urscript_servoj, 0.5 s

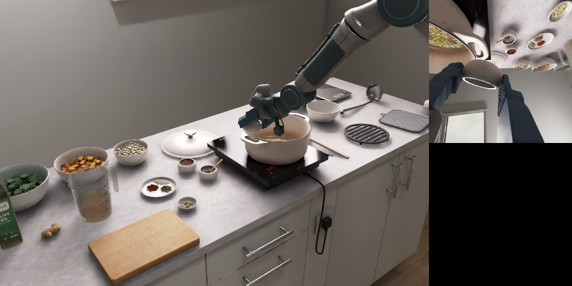R joints -8 46 97 -3 -16 25, 802 113 241, 79 13 -60, 9 95 31, 67. Torso joints 385. Camera -131 874 808, 73 -50 -47, -58 -81 -3
servoj([-0.1408, 0.7976, 1.6915, -0.0492, -0.2815, 0.4399])
rq_move(64)
set_torso([0.385])

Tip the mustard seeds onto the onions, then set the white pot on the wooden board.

servoj([-0.0432, 0.8513, 1.5972, -0.0060, -0.2979, 0.9847])
rq_move(92)
